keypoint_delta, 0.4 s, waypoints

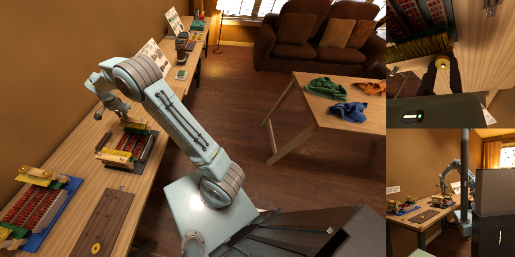R -392 524 465, 0 100 0, -98 0 21, 27. Camera 1465, 0 81 59, 100 0 0

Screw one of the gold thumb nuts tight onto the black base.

R508500508462500490537500509
